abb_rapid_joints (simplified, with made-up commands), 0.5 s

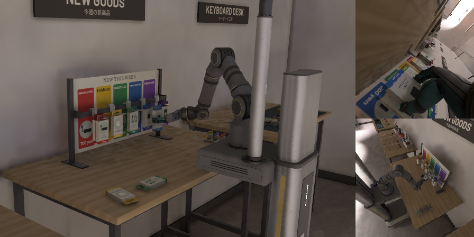R joints 26 40 -1 117 -70 -72 -61, 553 -48 156, 98 1 -19, -1 100 0, 53, tips 13 6 105, 18 71 105, 4 72 105. Torso joints 575. Base. Camera -687 1516 622, 57 -79 -22, -81 -59 3
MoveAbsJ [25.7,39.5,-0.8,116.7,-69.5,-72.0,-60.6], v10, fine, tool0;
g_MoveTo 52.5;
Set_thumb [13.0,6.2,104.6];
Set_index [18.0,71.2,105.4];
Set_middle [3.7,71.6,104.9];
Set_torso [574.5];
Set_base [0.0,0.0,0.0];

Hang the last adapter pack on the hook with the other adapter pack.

MoveAbsJ [25.1,41.3,-0.2,113.2,-68.9,-71.1,-59.6], v30, fine, tool0;
g_MoveTo 37.9;
Set_thumb [13.7,21.6,103.2];
Set_index [17.8,62.0,104.4];
Set_middle [3.8,65.6,104.1];
Set_base [0.1,0.0,0.0];
